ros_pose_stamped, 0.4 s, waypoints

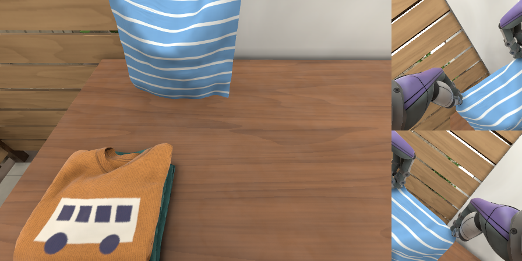R 598 -63 298, 34 3 -94, 94 8 34, 0, tips 14 41 124, 22 48 125, 4 49 125, -13 47 122. L 600 131 298, 34 -4 -94, -94 9 -34, 0, tips 16 -43 125, 21 -52 126, 4 -48 126, -13 -47 122. Base. Head 0 49. Camera 209 0 350, 66 0 -75, 0 -100 0
right_pose: {position: {x: 0.5977, y: -0.0627, z: 0.2976}, orientation: {x: 0.667, y: 0.725, z: 0.127, w: 0.118}}
right_gripper: {position: 0.0000}
right_thumb: {thumb_x: 0.0142, thumb_y: 0.0411, thumb_z: 0.1241}
right_index: {index_x: 0.0217, index_y: 0.0480, index_z: 0.1249}
right_middle: {middle_x: 0.0042, middle_y: 0.0489, middle_z: 0.1247}
right_ring: {ring_x: -0.0127, ring_y: 0.0474, ring_z: 0.1219}
left_pose: {position: {x: 0.5996, y: 0.1315, z: 0.2977}, orientation: {x: -0.662, y: 0.729, z: -0.129, w: 0.114}}
left_gripper: {position: 0.0000}
left_thumb: {thumb_x: 0.0161, thumb_y: -0.0431, thumb_z: 0.1246}
left_index: {index_x: 0.0214, index_y: -0.0516, index_z: 0.1260}
left_middle: {middle_x: 0.0042, middle_y: -0.0484, middle_z: 0.1265}
left_ring: {ring_x: -0.0127, ring_y: -0.0469, ring_z: 0.1218}
base: {forward: 0.0000, left: 0.0000, turn_left: 0.000}
head: {pan: -0.001, tilt: 0.851}

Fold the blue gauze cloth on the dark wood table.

right_pose: {position: {x: 0.5977, y: -0.0628, z: 0.2977}, orientation: {x: 0.667, y: 0.725, z: 0.127, w: 0.118}}
right_gripper: {position: 0.0006}
right_thumb: {thumb_x: 0.0163, thumb_y: 0.0547, thumb_z: 0.1189}
right_index: {index_x: 0.0205, index_y: 0.0400, index_z: 0.1215}
right_middle: {middle_x: 0.0045, middle_y: 0.0451, middle_z: 0.1229}
right_ring: {ring_x: -0.0126, ring_y: 0.0480, ring_z: 0.1218}
left_pose: {position: {x: 0.5998, y: 0.1317, z: 0.2975}, orientation: {x: -0.662, y: 0.729, z: -0.129, w: 0.114}}
left_thumb: {thumb_x: 0.0168, thumb_y: -0.0572, thumb_z: 0.1193}
left_index: {index_x: 0.0203, index_y: -0.0429, index_z: 0.1227}
left_middle: {middle_x: 0.0043, middle_y: -0.0429, middle_z: 0.1238}
left_ring: {ring_x: -0.0127, ring_y: -0.0471, ring_z: 0.1217}
